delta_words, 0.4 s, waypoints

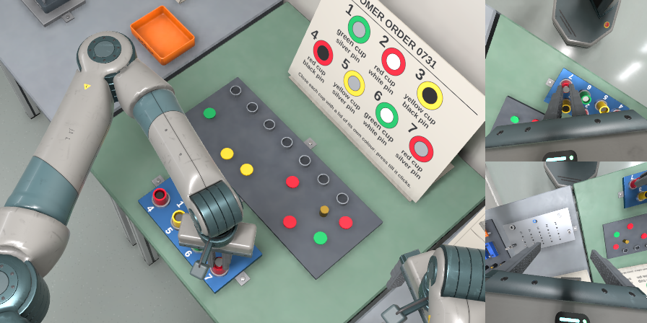R 280 1051 241, 0 100 0, -30 0 96, 128. L -35 1215 399, 0 100 0, -99 0 17, 17. Camera 1267, 1 89 45, 100 -1 0

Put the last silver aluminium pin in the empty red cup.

R right 0 tipaway 0 L right 1 down 3 tipaway 0 open 12
